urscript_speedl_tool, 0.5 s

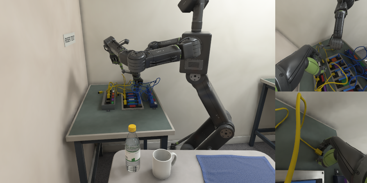R -19 538 1487, -4 100 0, 23 1 97, 30, tips 15 24 124, 24 69 125, 6 70 125, -10 40 66, -21 39 59. L -114 295 1278, 28 96 8, 13 5 -99, 15, tips 15 -25 124, 15 -68 126, 7 -43 74, -10 -40 66, -21 -39 60. Base. Camera 553, 0 35 94, 100 1 0

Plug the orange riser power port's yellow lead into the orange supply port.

speedl(in_tool([0.000, 0.001, 0.001, 0.00, 0.00, 0.00]), a=5) # right
rq_move(215) # right
set_thumb([0.000, 0.014, 0.000]) # right
set_index([0.000, -0.015, 0.000]) # right
set_middle([0.000, -0.019, 0.001]) # right
set_ring([0.000, 0.000, 0.000]) # right
set_little([0.000, 0.000, 0.000]) # right
speedl(in_tool([0.000, 0.000, 0.000, 0.00, 0.00, 0.00]), a=5) # left
rq_move(214) # left
set_thumb([0.000, 0.000, 0.000]) # left
set_index([0.000, 0.000, 0.000]) # left
set_middle([0.000, 0.000, 0.000]) # left
set_ring([0.000, 0.000, 0.000]) # left
set_little([0.000, 0.000, 0.000]) # left
set_base([0.000, 0.000, 0.000])
